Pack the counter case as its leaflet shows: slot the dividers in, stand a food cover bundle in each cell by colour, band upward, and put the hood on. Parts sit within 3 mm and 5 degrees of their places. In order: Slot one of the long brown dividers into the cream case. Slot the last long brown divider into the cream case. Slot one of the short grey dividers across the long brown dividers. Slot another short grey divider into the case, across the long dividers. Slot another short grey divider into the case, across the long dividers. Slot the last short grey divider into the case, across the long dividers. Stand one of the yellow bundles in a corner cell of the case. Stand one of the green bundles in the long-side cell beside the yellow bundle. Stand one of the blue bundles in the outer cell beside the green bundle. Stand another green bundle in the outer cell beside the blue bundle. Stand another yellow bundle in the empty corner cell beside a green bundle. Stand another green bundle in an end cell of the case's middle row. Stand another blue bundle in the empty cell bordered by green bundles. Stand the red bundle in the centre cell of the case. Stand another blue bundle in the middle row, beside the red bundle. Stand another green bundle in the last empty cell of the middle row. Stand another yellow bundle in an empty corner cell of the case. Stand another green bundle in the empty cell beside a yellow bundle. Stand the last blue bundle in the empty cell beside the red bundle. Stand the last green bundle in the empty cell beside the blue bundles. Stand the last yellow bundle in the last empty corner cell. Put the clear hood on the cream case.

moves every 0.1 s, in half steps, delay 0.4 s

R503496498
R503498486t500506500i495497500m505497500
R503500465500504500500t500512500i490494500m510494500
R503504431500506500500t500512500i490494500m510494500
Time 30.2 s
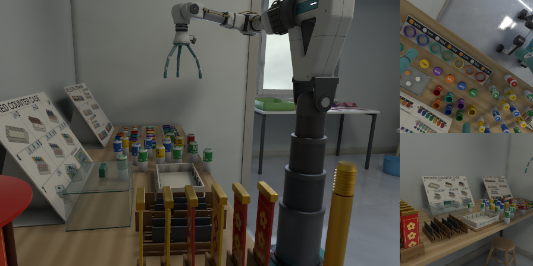C512 R478508604500600500525500403175t500404700i583548700m417548700e564441636

R505506397500508500500t500511500i491495500m509495500
R505508371500510500500t500511500i490495500m510495500
R506510358500512500500t500511500i490495500m510495500
R506510354500512500500t500511500i491495500m509495500
R505510352500512500500t500511500i491494500m509494500
R505510352500512500500t500511500i491494500m509494500
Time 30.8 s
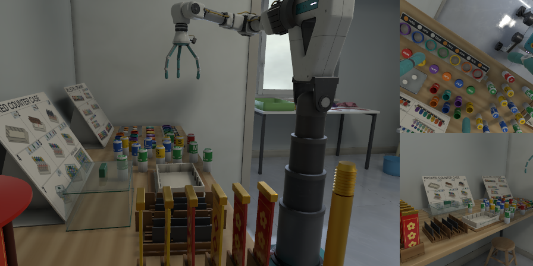C512 R478509596500600500523500403152t500418700i571541700m429541700e560443636

R505510352498512501500t500511500i490494500m509494500
R506510354498512501500t500511500i490495500m510495500e403542448
R508510353498512501500t500511500i490494500m510495500e402540439
R508508353500512500500t500511500i490494500m510494500e397542428
R507510351500512500500t500512500i490494500m510494500e396540419
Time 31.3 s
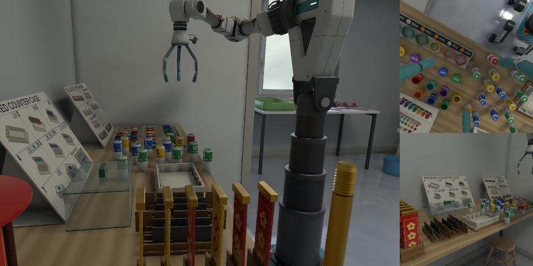C512 R479511567500600501515501401116t500437700i556532700m444532700e543451630

R507510351500512500500t500512500i490494500m510494500e397542407
R506510354500512500500t500512500i490494500m510494500e404538402
R506508354498512501500t500512500i489494500m511494500e410520396
R508510353498512501500t500513500i489494500m511494500e416506395
R508510353498514501500t500513500i489494500m511494500e421488396
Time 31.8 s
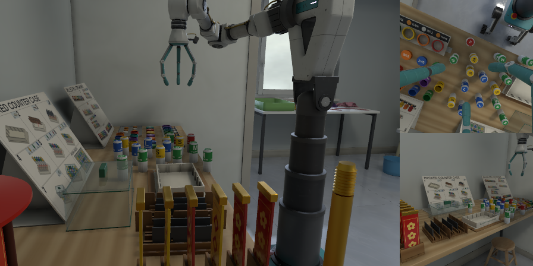C512 R479514538500600500506501400080t500455700i540523700m459523700e521460617

R506510354498514501500t500513500i489494500m511494500e427482390
R506510354500514500500t500506500i489494500m511494500e434490386
R506510354498512501500t500505500i495497500m505497500e442498380
R508512353498512501500t500502499i498499499m502499499e450502378
R506510354498512501500t500507498i494496498m506496498e456484376
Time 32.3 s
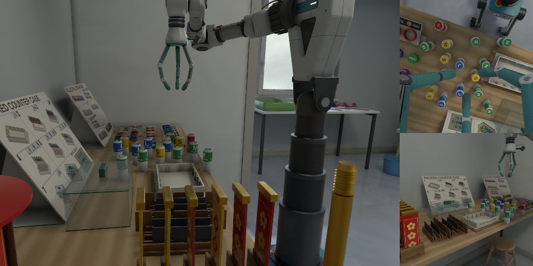C512 R480516509500600501498501400040t500476700i524514700m476514700e502464595

R506510354498512501500t500501500i498499500m502499500e463482372
R506510354498512501500t500499501e471486374
R506512354498512501500t500497501i502501501
R506510354498512501500
R506510354498512501500
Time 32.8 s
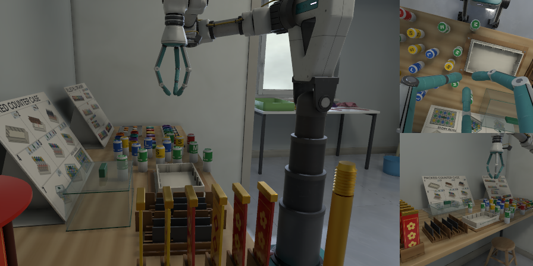C512 R481519480500600501489501401018t500486699i514508699m486508699e489462569

R506510354498512501500
R507510363498512501500
R507510374498510501500
R506506399499508503500
R505504423499506503500
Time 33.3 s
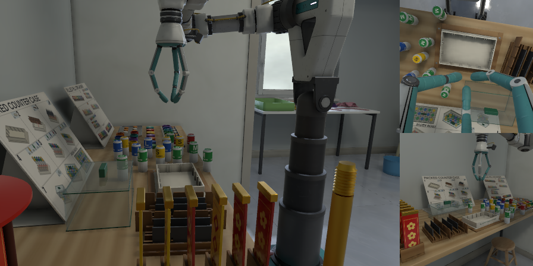C512 R481521451500600501480501402017t500485700i513508700m487508700e485460542

R504502450
hold
R502500489498502501500
R503498498
hold
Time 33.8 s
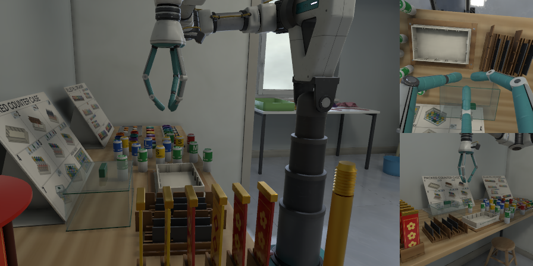C512 R482523428500600501474501403018t500485700i513508700m487508700e488461519

hold
hold
hold
R503498498
R505496497
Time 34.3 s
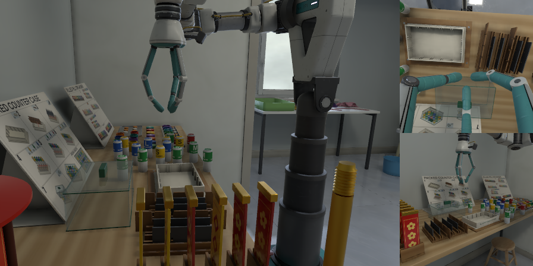C512 R482524425500600500473500404018t500485700i513508700m487508700e489461516

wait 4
B500505500
B501518500
B502534500
B503548500
B503555500
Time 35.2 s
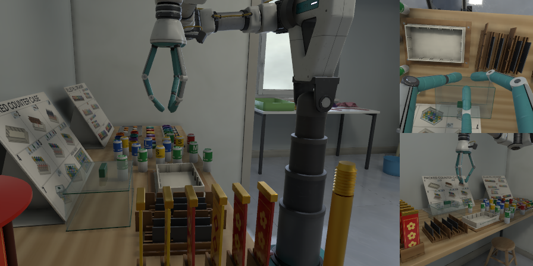C512 R482523425500600500472500404018t500485700i513508700m487508700e489461516

B503553500
B503543500
B502527500
hold
hold
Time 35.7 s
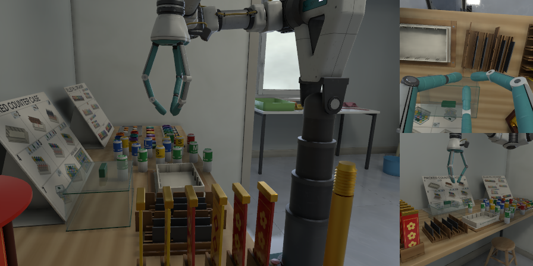C512 R485523408500600500473500404018t500485700i513508700m487508700e493460496

hold
hold
hold
hold
hold
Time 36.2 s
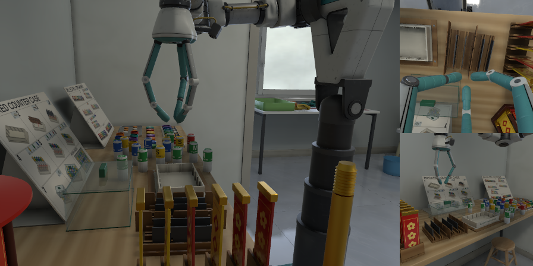C512 R488524393499600501473501404018t500485700i513508700m487508700e494461488

hold
hold
hold
R504516507500496500500 B500500500
R506538513500490500500
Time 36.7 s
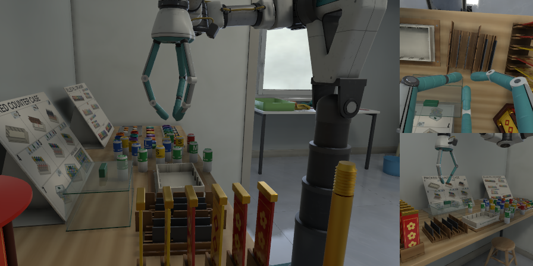C512 R488523396500600500472500404018t500485700i513508700m487508700e494461486

R508572523500482500500
R507596533500476500500
R509614544500472500500
R510622546500470500500
R512626545500470500500e506560546
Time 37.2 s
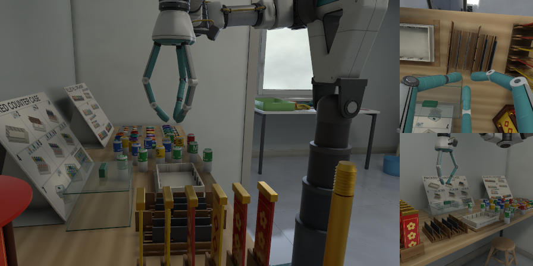C512 R488525396500600500474500403018t500485700i513508700m487508700e494462487

R512626545500470500500e508556542
R510614541500472500500
R509600537500476500500
R508576528500482500500
R507554519500486500500
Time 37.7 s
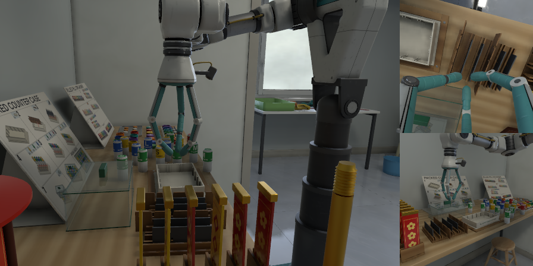C512 R489547403500600500492500400018t500485700i513508700m487508700e495473495

R505530511
R503514505
hold
hold
hold
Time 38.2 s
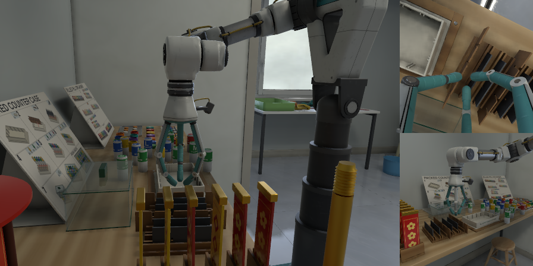C512 R491566410500600500508500400018t500485700i513508700m487508700e497482501

R502510499
R503522501
R503534501
R503538501499500503500
R502536499
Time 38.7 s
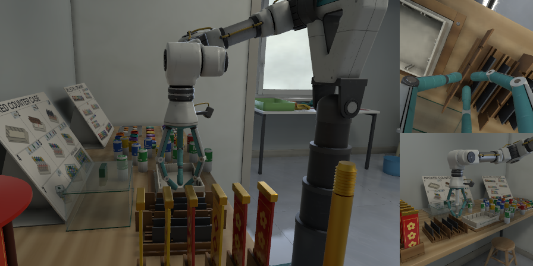C512 R491568411500600500510500400018t500485700i513508700m487508700e497483502

R502530499
R502518499
hold
hold
hold
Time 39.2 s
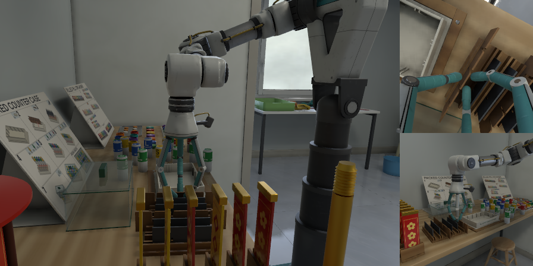C512 R491575412499600500510500400018t500485700i513508700m487508700e498486502

Rt500503500i497499500m502498500
Rt500505500i496497500m504497500
Rt500505500i496497500m504497500
Rt500505500i496497500m505498500
Rt500505500i495498500m505498500
Rt500501500i495498500m505497500
Ri495497500m501499500
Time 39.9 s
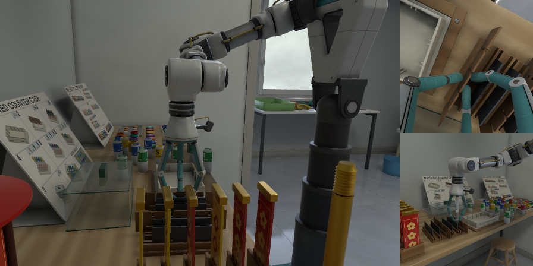C512 R491577411499600500510500400013t500487700i511506700m489506700e499487502

Rt500505498i496496498m504497498
Rt500513495i490493494m511493494
Rt500519493i483489491m519489491
R502494499t500518493i482488490m520487490
R503476498
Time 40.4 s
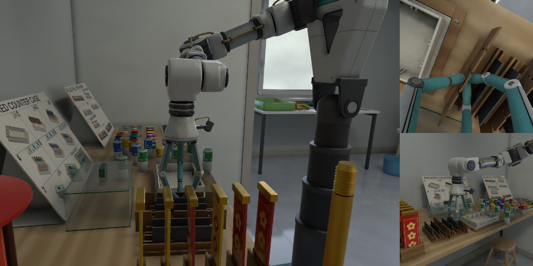C512 R491577411499600500510500400003t500490700i506504700m494504700e499487502

R502450499i482487491
R502416503500504500500m518487491e481458512
R502398511500512500500e480450520
R503416524500524500500e483462532
R503448538502538499500e491482541
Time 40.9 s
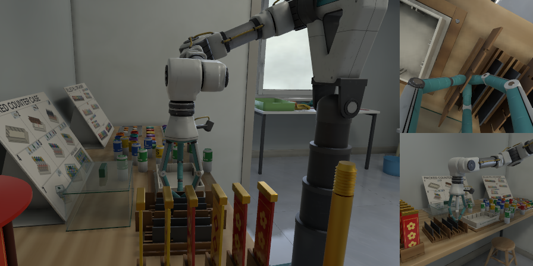C512 R491576412499600500510500400000t500493699i504504699m496504699e499487502

R502478548501546497500i483486491m518486491
R503492553501552497500
R503498553500552500500
R503498553500552500500
R501498554500552500500
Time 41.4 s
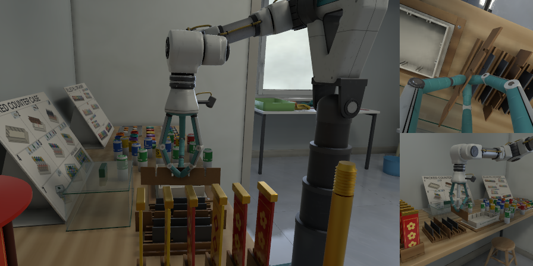C512 R491561414499600499499499400000t500493699i504504699m496504699e495480506

R501498554502552499500
R501498554502552499500
R503498553502552499500
R503500553500554500500
R501498554500554500500
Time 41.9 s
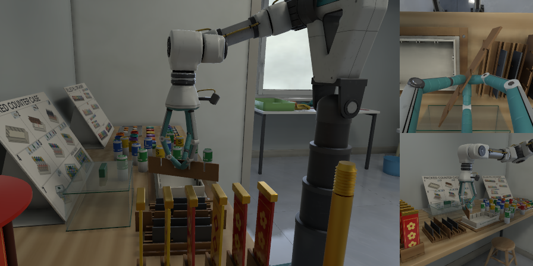C512 R491560425500600499465499407000t500493699i504504699m496504699e496482517

R501498554500554500500e512504556
R503498553500552500500i484485491m517486491
R503498553500552500500
R503498553500552500500
R503500553500552500500
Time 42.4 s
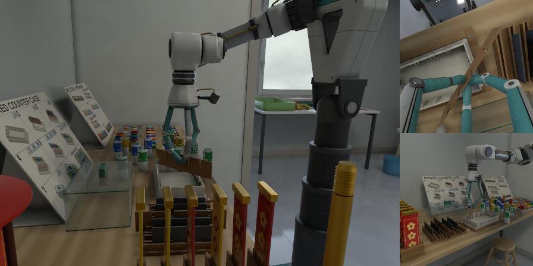C512 R491560436500600500433500426000t500493699i504504699m496504699e498485528

R502504551502552499500
R501514549503548501500
R501524542501542502500
R502534532500532500500
R503538519500520500500m516485491
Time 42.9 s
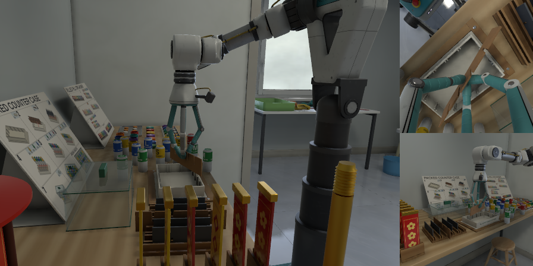C512 R491560447500600499411500454000t500493699i504503699m496503699e501486538

R504528509500510500500
hold
hold
R502500499
hold
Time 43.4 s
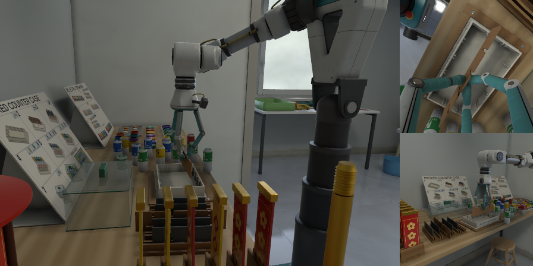C512 R491565455500600500402500480000t500493699i504503699m496503699e505489546

hold
R502500499
R503504501
R501510502502502499500
R500512504i485485491
R499512503
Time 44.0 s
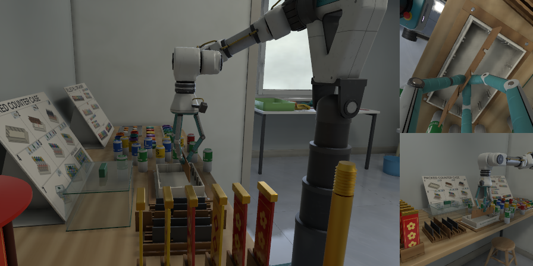C512 R490568456500600500402500481000t500493699i504503699m496503699e506490546

R501510502503500501500
R502510499
R503510498
hold
R502504499
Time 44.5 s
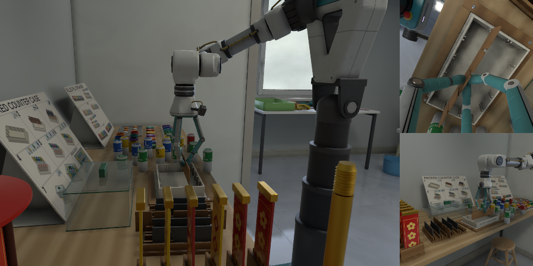C512 R490570456500600500402500482000t500493699i504503699m496503699e506491546

hold
hold
hold
R502510499
R503522498e503502505
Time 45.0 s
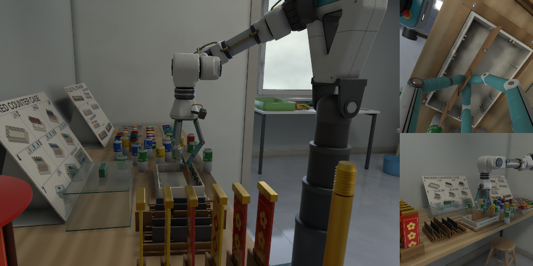C512 R490572457500600501402500482000t500493699i504503699m496503699e507492545

R503532498i486485492m515485491
R503532498
R503522501
hold
hold
hold
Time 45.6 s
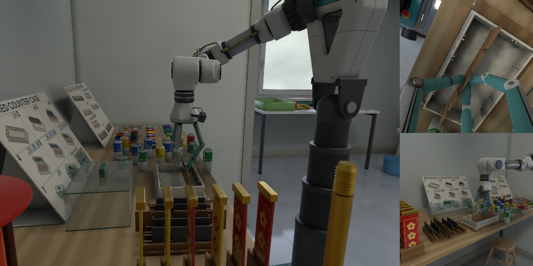C512 R490575456500600501402500482000t500493699i504503699m496503699e507492545

R502500499t500513495i490488494m511489494
Rt500504498i496496498m504496498
Rt500499500i501500500m499500500
Rt500499500i501501500m499501500
Rt500499500i502501500m498501500
Rt500498500i502501500m498501500
Rt500495500i506503500m494503500
Rt500494500i507503500m493503500
